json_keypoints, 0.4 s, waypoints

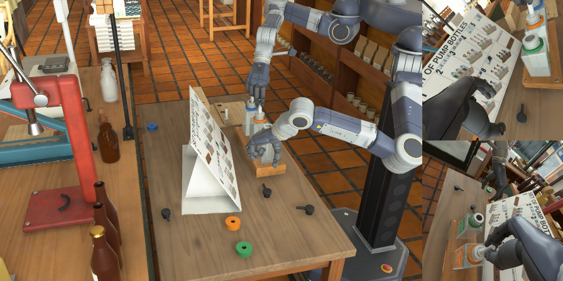R 469 -45 215, 2 -1 -100, 50 87 0, 3, tips 15 36 124, 24 54 125, 7 53 126, -10 42 56, -22 42 51. L 536 218 144, 0 -1 -100, -64 77 0, 57, tips 15 -11 124, 24 -83 126, 7 -83 126, -10 -40 66, -21 -39 60. Base. Camera 907 1217 861, -17 -84 -52, -98 21 -2
{"right": {"points": [466.6, -43.6, 335.5, 463.0, -54.6, 215.5, 474.5, -34.6, 215.5], "thumb": [15.4, 35.5, 124.4], "index": [24.3, 53.9, 125.4], "middle": [6.6, 53.3, 125.7], "ring": [-9.7, 42.0, 56.3], "little": [-21.7, 41.6, 51.2]}, "left": {"points": [536.7, 218.6, 264.4, 511.4, 247.7, 144.3, 561.1, 188.2, 144.5], "thumb": [15.0, -10.7, 124.4], "index": [23.7, -82.9, 125.6], "middle": [6.6, -83.4, 125.6], "ring": [-9.9, -40.3, 66.2], "little": [-21.1, -39.5, 59.9]}, "base": [0.0, 0.0, 0.000]}

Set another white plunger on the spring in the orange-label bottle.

{"right": {"points": [466.5, -44.1, 326.0, 463.7, -53.6, 206.0, 473.7, -36.3, 206.0], "thumb": [14.9, 45.5, 121.4], "index": [22.9, 49.6, 123.8], "middle": [5.8, 47.9, 123.0], "ring": [-9.8, 42.2, 56.1], "little": [-21.4, 41.6, 51.2]}, "left": {"points": [536.7, 218.7, 264.4, 511.3, 248.0, 144.3, 561.1, 188.3, 144.4], "thumb": [15.1, -9.9, 124.4], "index": [23.6, -83.1, 125.6], "ring": [-9.9, -40.3, 65.7], "little": [-21.7, -39.6, 59.5]}, "base": [-0.1, 0.1, 0.000]}
